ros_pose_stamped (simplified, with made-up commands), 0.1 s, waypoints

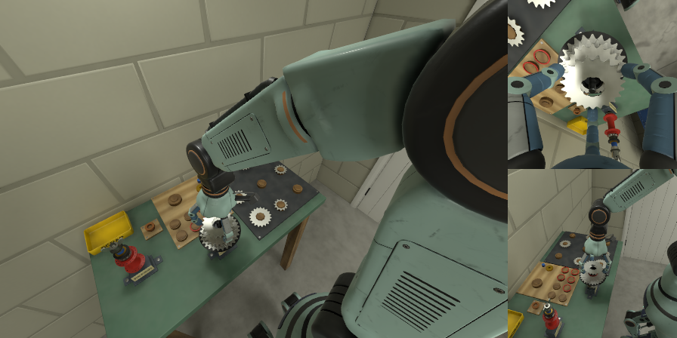R 320 87 158, 6 8 -100, -44 90 4, 85, tips 0 -50 147, 44 26 147, -44 26 147. Base. Camera 40 163 645, 57 -40 -71, -58 -82 0
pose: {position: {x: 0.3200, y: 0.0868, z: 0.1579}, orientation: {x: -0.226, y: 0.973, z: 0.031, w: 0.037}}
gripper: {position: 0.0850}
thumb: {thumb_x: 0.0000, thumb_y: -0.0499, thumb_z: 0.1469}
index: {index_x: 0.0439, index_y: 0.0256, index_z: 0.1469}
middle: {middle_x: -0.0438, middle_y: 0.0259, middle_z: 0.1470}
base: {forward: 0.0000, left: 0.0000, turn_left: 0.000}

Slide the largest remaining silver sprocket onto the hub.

pose: {position: {x: 0.3198, y: 0.0867, z: 0.1514}, orientation: {x: -0.231, y: 0.972, z: 0.029, w: 0.036}}
gripper: {position: 0.0701}
thumb: {thumb_x: 0.0000, thumb_y: -0.0446, thumb_z: 0.1466}
index: {index_x: 0.0386, index_y: 0.0220, index_z: 0.1467}
middle: {middle_x: -0.0385, middle_y: 0.0224, middle_z: 0.1469}
base: {forward: 0.0003, left: -0.0003, turn_left: 0.000}
